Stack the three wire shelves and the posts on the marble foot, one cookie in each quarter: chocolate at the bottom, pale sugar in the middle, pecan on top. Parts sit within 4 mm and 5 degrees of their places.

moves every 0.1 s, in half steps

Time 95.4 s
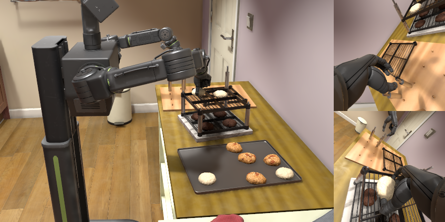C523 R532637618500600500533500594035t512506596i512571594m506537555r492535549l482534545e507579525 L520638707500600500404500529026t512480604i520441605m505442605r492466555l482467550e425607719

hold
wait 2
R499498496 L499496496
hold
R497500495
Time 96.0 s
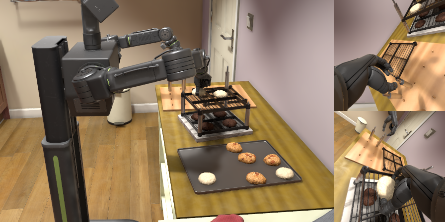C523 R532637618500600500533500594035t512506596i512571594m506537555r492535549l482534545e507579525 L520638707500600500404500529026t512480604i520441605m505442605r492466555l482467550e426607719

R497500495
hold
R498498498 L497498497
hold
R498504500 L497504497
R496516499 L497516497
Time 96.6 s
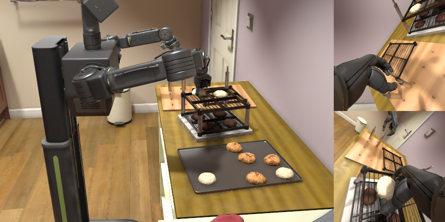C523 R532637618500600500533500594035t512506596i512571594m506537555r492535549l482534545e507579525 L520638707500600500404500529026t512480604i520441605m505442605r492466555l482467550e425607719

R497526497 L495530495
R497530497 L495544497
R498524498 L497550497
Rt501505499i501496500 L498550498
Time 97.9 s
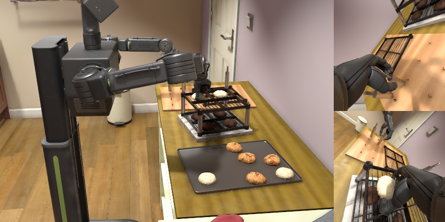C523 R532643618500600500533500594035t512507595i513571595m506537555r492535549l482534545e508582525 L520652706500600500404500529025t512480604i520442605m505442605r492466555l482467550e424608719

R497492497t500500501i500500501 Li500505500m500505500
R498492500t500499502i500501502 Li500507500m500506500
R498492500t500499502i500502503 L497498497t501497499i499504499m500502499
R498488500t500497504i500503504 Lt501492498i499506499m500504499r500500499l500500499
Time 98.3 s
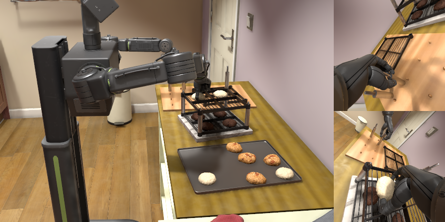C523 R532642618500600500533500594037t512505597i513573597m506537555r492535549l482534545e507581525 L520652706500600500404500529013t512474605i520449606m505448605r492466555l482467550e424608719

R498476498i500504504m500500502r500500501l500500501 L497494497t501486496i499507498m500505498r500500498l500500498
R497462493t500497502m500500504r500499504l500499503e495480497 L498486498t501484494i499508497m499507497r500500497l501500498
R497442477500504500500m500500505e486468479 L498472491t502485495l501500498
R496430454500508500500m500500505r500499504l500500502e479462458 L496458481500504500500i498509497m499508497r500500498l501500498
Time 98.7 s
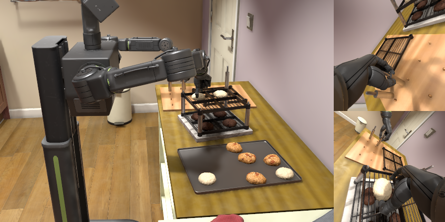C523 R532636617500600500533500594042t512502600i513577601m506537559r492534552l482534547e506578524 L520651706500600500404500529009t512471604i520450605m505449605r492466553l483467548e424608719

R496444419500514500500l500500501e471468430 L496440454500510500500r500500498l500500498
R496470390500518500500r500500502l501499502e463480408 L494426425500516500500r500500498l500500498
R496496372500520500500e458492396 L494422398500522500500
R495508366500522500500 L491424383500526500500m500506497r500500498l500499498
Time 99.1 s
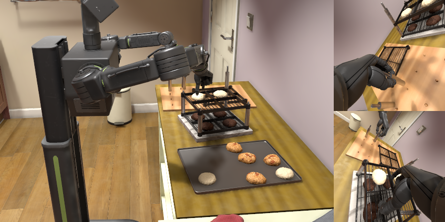C523 R532629602500600501542499591042t512502600i513577601m506537562r492534555l482533549e500574509 L519640696500600500407500537009t512472604i520450606m504450605r492467550l482467545e426607719

R495512366498524500500l500500501 L491428377500528500500
R495514366498524502500 L491430375500528500500t501487496r500499498
R495514366498524502500e432520401 L491432373500528500500i499508498m501505498l500499499
R495514366500522502500e425524403 L492432371500528500500
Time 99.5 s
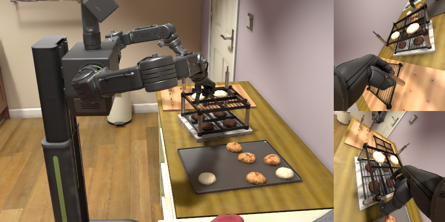C523 R532631579500600500554500584042t512502599i513577601m506537562r492534555l482533550e490576491 L518628675500600501414500551009t512472604i520450606m505450605r492466548l482466544e434602720

R495520366500522502500e422528411 L490434369500530500500r499499499l500499499
R495528368500522500500 L488440368498530500500t501488496i498506497
R494540372498522500500 L489452364498530500500t501491497i498505498m499504498e584436480
R493550375498522500500 L490466362498532500500t501492498i498504498m499503499r500499500
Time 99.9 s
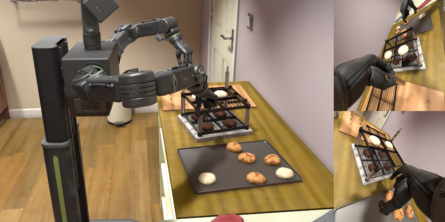C523 R531636557500600501565499576042t512502599i513577601m506537562r492534555l482533550e476582476 L517618653501600501424500565010t512472604i520450605m506449605r491465547l482465543e447593718

R494554378498522502500 L491482365498530500500t501491498i499505499
R496558378498522502500 L491498373498528500500t502487496i499507498m500505498
R496558380498522500500 L492506398498524502500m500506497
R496558380498520500500 L494508425498518500500t502489496
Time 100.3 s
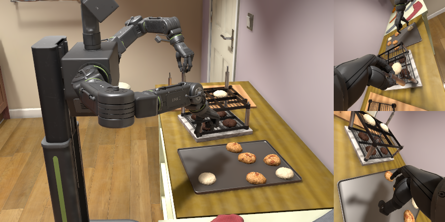C523 R531646536500600500574500567042t512502599i513577601m506537562r492534555l482533550e463591467 L516616632500600501436500577010t512472604i520450606m505449605r492464548l482465543e462583712

R494558382500520500500 L495506458t501491497i498506498m500504498r500499499
R494556382500520500500
R494554388498520500500 Lt501490497
R496550397498520500500 L498500500t502487496i499507497m500505498
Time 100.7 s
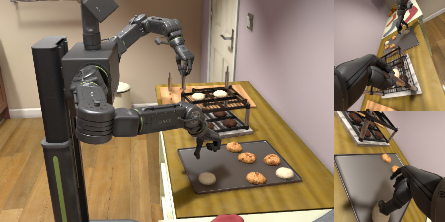C523 R530655516500600501581499558042t512502599i513577601m506537562r492534555l482533550e450598462 L515617626501600500440500580010t512473604i520450606m505449605r492464547l482465543e466582710

R496540417498516500500 Lt502486496i499508497
R497528440 Lm500506498
R497514467498506500500 Lt502485495
Lt502486495
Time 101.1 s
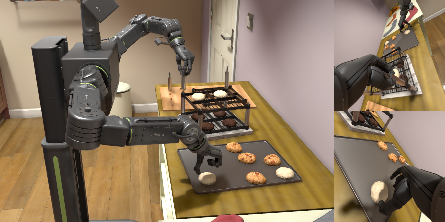C523 R530661504500600500585500552042t512502599i513577601m506537562r492534555l482533550e445601461 L516617626501600500440500580010t512472604i520450605m505449605r492464547l482465543e466582710

Lt502487496
Lt501489497i498507498m499505498
hold
Lt501490497
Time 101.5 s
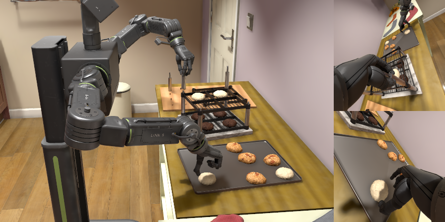C523 R530661504500600500586500551042t512502599i513577601m506537562r492534555l482533550e445601461 L516617626501600500440500580010t512472605i520450606m505449605r492464547l482465543e466582710

Lt502491497i499506498m500504498
Lt502492498
R499498504 L497500503t501493498i500505498m501503499r500500501
R499498506 Lt501491497
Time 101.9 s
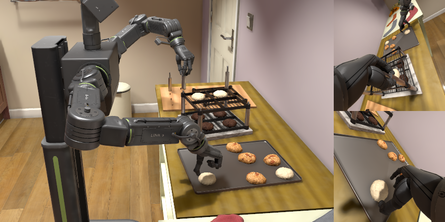C523 R530661504500600500586500551042t512502599i513577601m506537562r492534555l482533550e445601461 L516617626501600500440501580010t512473605i520450606m505450605r492464547l482465543e466582710

L497500503t501490497i499505498m500503499
hold
Lt501488497i498507498m499505498r500500499
Lt502487496m500506498
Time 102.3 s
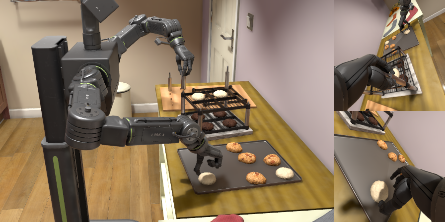C523 R530661504500600499586500552042t512502599i513577601m506537562r492534555l482533550e445601461 L516618626501600500440501580010t512472604i520450605m505449605r492464548l482465543e465582710

Li498508497m500506497
R498502500500502500500 L498502502t502489497i499507498m500505498
R498508500502506500500 L500508502t501490497i499506498m500504498
R498518500502510500500 L502514502t501491497
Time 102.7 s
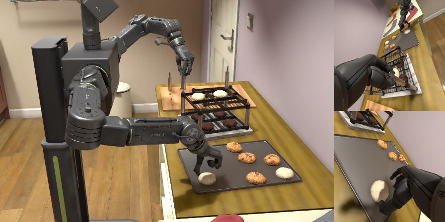C523 R530662504500600500586500551042t512502599i513577601m506537562r492534555l482533550e445601461 L516618627501600500440500580010t512472605i520450606m505449605r492464547l482465543e465582710

R498528500500510500500 L502520502t501492498i499505498m500503499e500500498
R498536502500510500500 L500522500
R498536502 L498522500
R498528502 L498518502t501491497
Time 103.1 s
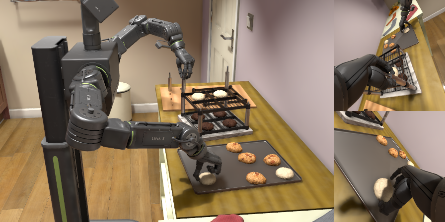C523 R530667504500600500589500546042t512502599i513577601m506537562r492534555l482533550e446602461 L516622627501600500440500580010t512473605i521450605m505449605r492464547l482465543e465583710

L498512502m500504498
hold
R498500500 Lt501489497i498506498
Lt502485495i498508497m499506497
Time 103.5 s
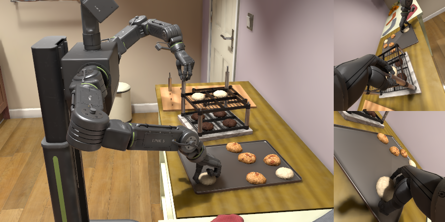C523 R530670504500600500589500545042t512502599i513577601m506537562r492534555l482533550e447602462 L516623627501600500440501580010t512473604i520450605m505449605r492464547l482465543e465583711

hold
Lt502485495
Lm500506498
R498500502t500503496i500496495 Lt501491498i499505499m500504499
R498506502t500505494i500496494 L498498502t500498500i500501500m500501500
R498510502t500504494i500496494 L498496502t500501500i500499500m500499500
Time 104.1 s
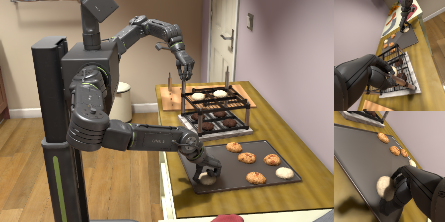C523 R530670504500600500589500545036t512506595i513573596m506537562r492534555l482533550e447602462 L516623627501600500440500580011t511474605i520450606m505449605r492464547l482465543e465583711

R500510500t500504495i500496495 Lt500501500i500498500m500498500
R500508500t500504496i500495496 L498490500t500502500i500498500m500498500
R498504500t500502502i500498501 L498474500t500502500i500497500m500497500
Rt500504503i500496502m500500499r500500498l500500498 L497452503t501506500i500493500m500494500r500501502l500501502
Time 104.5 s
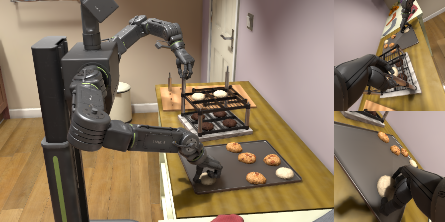C523 R530671504500600500589500545034t513507593i512571593m506537561r492534555l482533550e447602462 L516621627501600500440501580016t511476605i520447606m505446605r492464547l482465543e465583710

Ri501496502m500500497 L498426510500498500500r500502503l500501503
R498500500t500506499i501494498r500500497 L493418529500492500500r500502505l501502503
R498496500m500500497l501500498 L488438563500482502500r500500504l500501504
R498488502m500500497r500500498 L483470597500474502500m501499500r500500502
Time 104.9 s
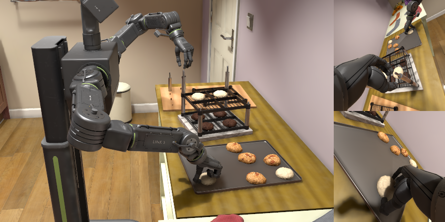C523 R530671504500600500589500545033t512508593i513570593m506537558r492534552l482533547e447602462 L515609633500600500435501576026t512480605i521442606m505442605r492465552l482467547e462581712

R498472508r499500498l500500498 L480502618500468500500r500500502l500500503
R505454524500498500500 L478520628502466500500i499500500
R515440551500494500500 L477530632502464500500r500500502
R528432578500492500500m500500499r500501499l500501499 L477534630502464502500l500500501
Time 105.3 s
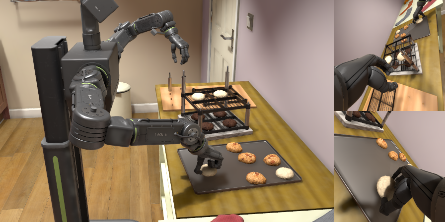C523 R532663509500600500588500547033t512508593i513570593m506537556r491534551l482533546e448601462 L512612654501600500421501561026t512480605i520442606m506441605r492466554l482467549e446592718

R535434602500490500500 L477538630502464502500r500500502
R538436615500488500500e590464528 L478542628502466500500
R540440622500486500500e600458539 L478548626502466500500r500501501
R540440622500486500500e599456545 L478554624502466500500
